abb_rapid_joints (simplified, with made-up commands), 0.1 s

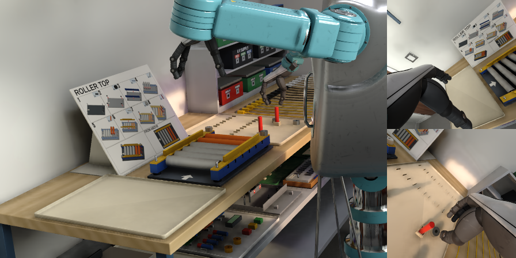R joints 55 89 -83 71 120 -23 -27, 398 -660 84, 0 0 -100, 99 -17 0, 34, tips 15 22 124, 22 71 125, 4 71 125. L joints 111 33 -85 128 71 -95 93, 412 89 336, 0 0 -100, -100 0 0, 96, tips 15 12 123, 21 -106 124, 4 -106 125. Torso joints 359. Base. Camera -121 1599 623, 34 -90 -26, -94 -33 -8
T_ROB_R: MoveAbsJ [55.1,89.3,-83.4,70.9,120.2,-22.9,-26.5], v10, fine, tool0;
T_ROB_R: g_MoveTo 34.0;
T_ROB_R: Set_thumb [15.1,22.1,123.9];
T_ROB_R: Set_index [21.5,71.2,125.2];
T_ROB_R: Set_middle [4.3,71.0,125.0];
T_ROB_L: MoveAbsJ [110.6,33.4,-85.4,128.4,71.4,-95.3,93.4], v10, fine, tool0;
T_ROB_L: g_MoveTo 96.0;
T_ROB_L: Set_thumb [15.2,12.0,123.1];
T_ROB_L: Set_index [21.2,-105.7,124.2];
T_ROB_L: Set_middle [4.1,-106.2,125.3];
Set_torso [358.5];
Set_base [0.0,0.0,0.0];

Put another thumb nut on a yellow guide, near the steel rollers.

T_ROB_R: MoveAbsJ [44.8,89.2,-73.0,70.9,119.7,-23.0,-26.2], v500, fine, tool0;
T_ROB_R: g_MoveTo 34.1;
T_ROB_R: Set_thumb [15.2,22.1,123.9];
T_ROB_R: Set_middle [3.5,70.6,124.9];
